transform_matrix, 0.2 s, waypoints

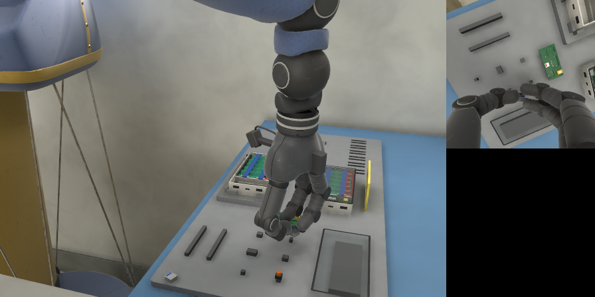R 731 -414 54, -1 10 -100, 54 84 8, 3, tips 0 -14 159, 15 8 159, -15 15 161. Base. Camera 739 -1048 433, -17 92 -36, 98 18 0
matrix: -0.839 0.544 -0.010 0.731 0.540 0.836 0.098 -0.414 0.062 0.077 -0.995 0.054; gripper: 0.003; thumb: 0.000 -0.014 0.159; index: 0.015 0.008 0.159; middle: -0.015 0.015 0.161
base: 0.000 0.000 0.000

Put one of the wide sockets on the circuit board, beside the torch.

matrix: -0.972 0.228 -0.058 0.732 0.220 0.969 0.112 -0.409 0.081 0.096 -0.992 0.053; gripper: 0.000; thumb: 0.000 -0.010 0.157; index: 0.015 0.008 0.158; middle: -0.015 0.010 0.158
